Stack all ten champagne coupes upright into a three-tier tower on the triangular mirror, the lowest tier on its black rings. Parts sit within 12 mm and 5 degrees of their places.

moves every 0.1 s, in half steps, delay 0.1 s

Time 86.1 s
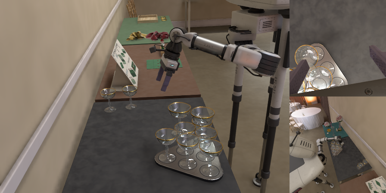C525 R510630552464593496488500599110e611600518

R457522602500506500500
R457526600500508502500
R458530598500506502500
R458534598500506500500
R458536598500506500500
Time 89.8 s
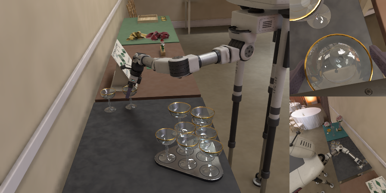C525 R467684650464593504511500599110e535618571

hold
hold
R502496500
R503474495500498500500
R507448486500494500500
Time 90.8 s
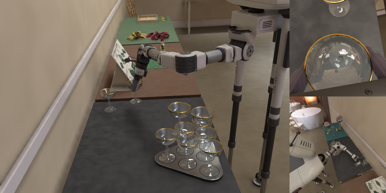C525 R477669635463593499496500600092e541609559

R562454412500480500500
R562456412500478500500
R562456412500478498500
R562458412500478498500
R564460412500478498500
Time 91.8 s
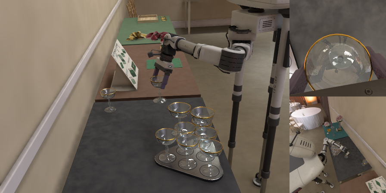C525 R511647588467593485458500591092e582597526

R565474407500480500500
R567478407500478500500
R567480407500478498500
R567484407500478498500
R567488407500478500500
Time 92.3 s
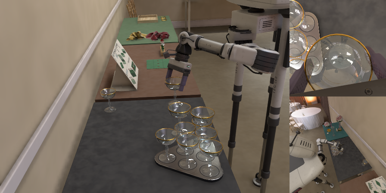C525 R529641564471593479442500581092e612597519

R567492407500478500500
R567496407500480500500
R564498412500480500500
R559498419500482500500
R546498436500486498500e560520516
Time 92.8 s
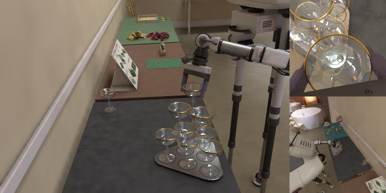C525 R547640539475593474427500569092e642602522

R534500454500488498500e541514512
R518500476
hold
hold
R500500500
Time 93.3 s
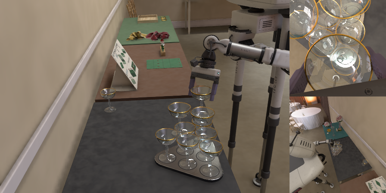C525 R553640531477593472423500564092e652604525

R500502498
R494510491
R486520482498500502500
R483526477
R484528479
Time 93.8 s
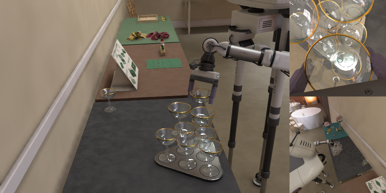C525 R551643528477593472423500563092e652606524

R489528484
R492524489
R497518495
R500512498
R500506500
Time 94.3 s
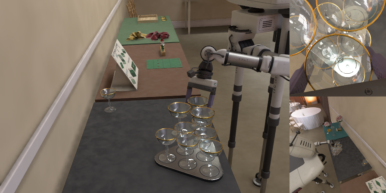C525 R549649525477593471423500564092e650609524

hold
hold
R500502502500500500518
hold
R500502500
hold
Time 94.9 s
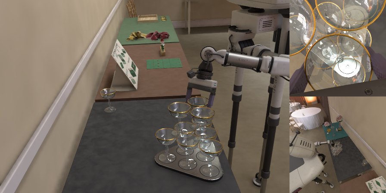C525 R549650525477593471423500564095e650609524

hold
hold
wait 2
R500470500
R497438505
R480424522500506500500
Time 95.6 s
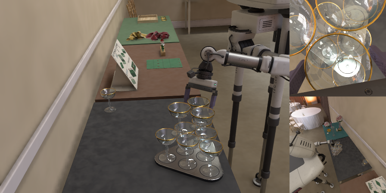C525 R549648525477593471423500564110e650608524

R459430541500512500500
R441450561500514500500
R429470575500516500500
R422484581500518500500
R420490581500518502500
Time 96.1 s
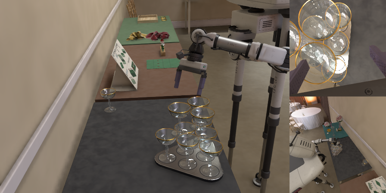C525 R537632537474593474430500571110e635597520

R421494583500516502500
R423498583500516500500
R423502583500518500500
R423508583500518502500e393496517
R423514583500518502500
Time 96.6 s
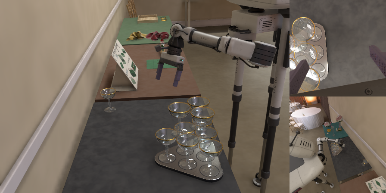C525 R516631559470593478442500581110e606591520

R422520581500518502500
R424526580500518500500
R424528580500516502500
R426532580500516502500
R426534580500518502500
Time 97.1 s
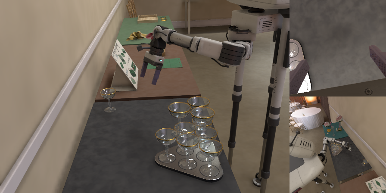C525 R495637581467593483455500590110e579591528

R426536580500518502500
R426536578500518502500
R428538578500518500500
R428540578500518500500
R427540576500516502500
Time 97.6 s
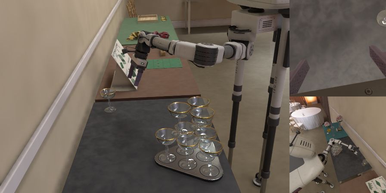C525 R475646603464593489471500596110e557596542

R427540576500516502500
R427540576500518502500
R426542578500518502500
R426542578500518502500
R427542576500518502500
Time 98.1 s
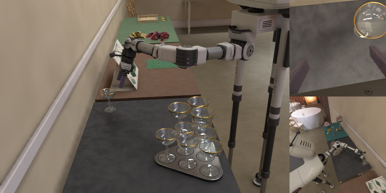C525 R456657624463593495486500599110e540603561

R429540573500516502500
R434536568500516502500
R446530556500514502500
R459522541500510502500
R478512521
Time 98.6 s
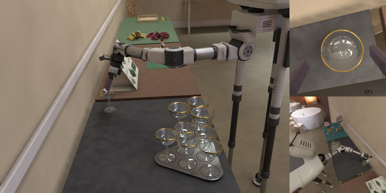C525 R438667643462593500501500600110e530610585

R493504504
hold
hold
hold
hold
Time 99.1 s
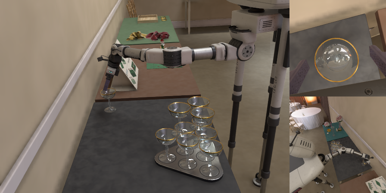C525 R435669645462592501503500600110e529611589

R498524492
R499548486
R498560488
R497556496
R498548500
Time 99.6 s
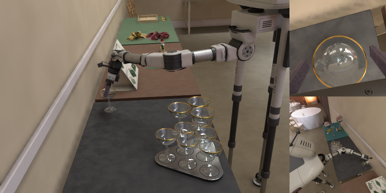C525 R435678643462592501503500600110e529615588

R498534500
R498518500
hold
R500500500
hold
R500500500500500500475
hold
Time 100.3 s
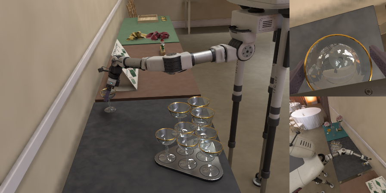C525 R435684644462592501503500600110e529619589

hold
hold
hold
hold
R500496500
R501474496500498500500
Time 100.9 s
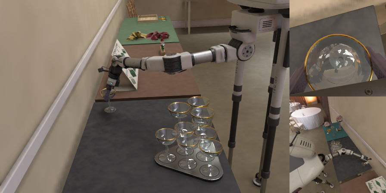C525 R435684644462592501503500600092e529619589

R506448491500496500504
R523430471500490500500
R541426449500486500500
R552428433500484500500
R557434429500484500500e536466413
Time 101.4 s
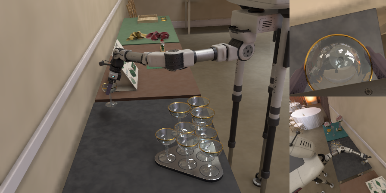C525 R439671638461592499496500600092e531612580

R557436427500484500500
R557436427502484498500
R559436427502484498500
R559436427500484498500
R559436427500484498500
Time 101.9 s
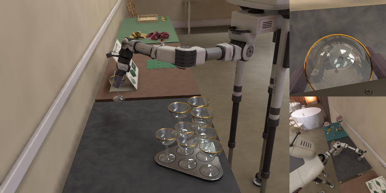C525 R455654619462592494482499598092e542602559

R557436427500484500500
R557436427500484500500
R558436425500484498500
R558438425500484498500
R560438425500482500500
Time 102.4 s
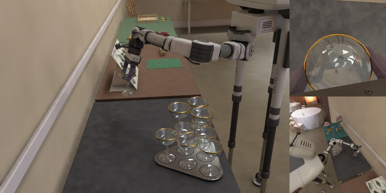C525 R472635597464592487466499594092e560590541

R560442425500482500500e566478454
R562444422500484500500
R562448422500484498500
R564452420500484498500
R565456420500484500500
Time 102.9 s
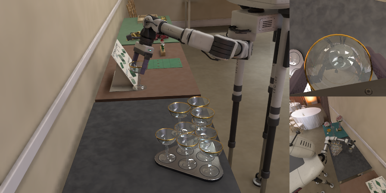C525 R487622579465592482454500589092e575585532

R567460417500484500500
R567464415500484500500
R567468415502484500500
R569474415500484498500e581508478
R571478414500484498500
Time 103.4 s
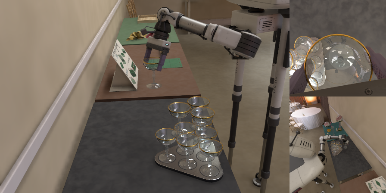C525 R505612557468592478441499581092e598583524

R570484412500482500500
R570490412500482500500
R571496414500484500500
R571498414500484500500e586502503
R567498419500486498500e586486511
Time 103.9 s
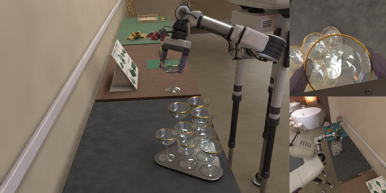C525 R524609534472592473430499571092e620586521

R561498427500486498500e572490512
R547498442500488500500
R534500456500492500500
R520500478
hold
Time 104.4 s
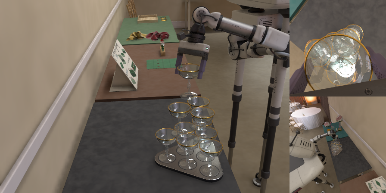C525 R538608516475592471422499563092e637586523

R500498500
hold
R500502500
R505510495
R510520490
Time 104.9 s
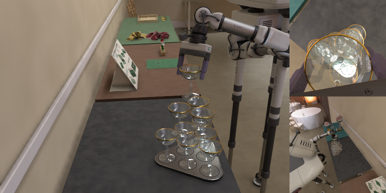C525 R539609515476592470422500563092e638587523

R512528489
R509530492
R505526495
R502522498
R502518500
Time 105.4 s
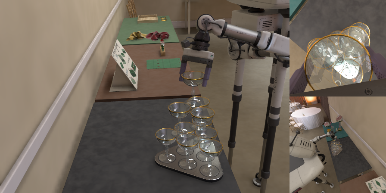C525 R541615513476592470422499563092e641590523

R500512500
R500504500
hold
hold
R500500500500500500518
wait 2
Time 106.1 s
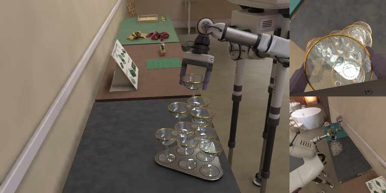C525 R541618513476592470422500562092e642592523

hold
hold
hold
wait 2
R503474504
R508446509
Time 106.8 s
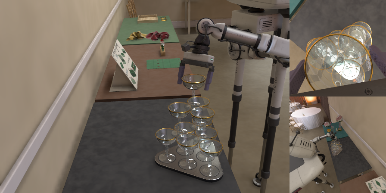C525 R542618513476592470422500562110e642592523

R514422518
R519414525
R530422537
R540440549
R538460547
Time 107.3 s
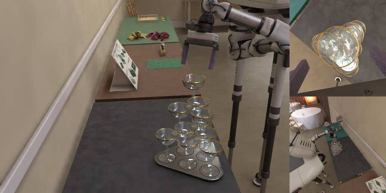C525 R547598520476592470422500563110e643582526

R530476537
R516490519
R505498505
hold
hold
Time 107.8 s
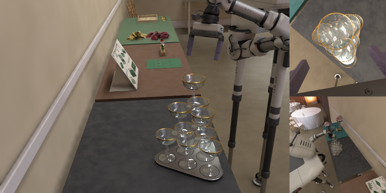C525 R552593526476592470422500563110e647579529

hold
hold
hold
hold
hold
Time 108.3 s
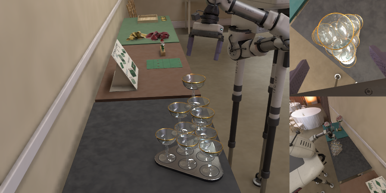C525 R552593526476592470422500563110e647579529

hold
hold
hold
hold
hold
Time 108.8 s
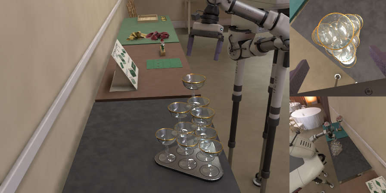C525 R552593526476592470422500563110e647579529

done
